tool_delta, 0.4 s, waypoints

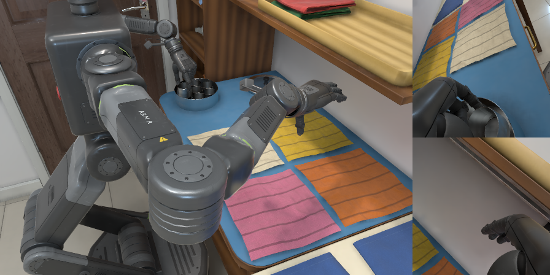R 255 448 672, 39 86 32, 66 -50 56, 96, tips 15 -12 123, 21 106 124, 4 106 125, -13 107 122, -28 104 102. L -108 621 1148, 0 100 0, -64 0 77, 32, tips 15 -15 124, 15 -79 125, 6 -45 63, -10 -42 56, -22 -41 51. Base. Camera 1470, -2 61 79, 100 3 0

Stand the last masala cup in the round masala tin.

R500500500500500500500 L499499529500500498485t500488498i501512498m500500500r500501500l500500500 B500500500
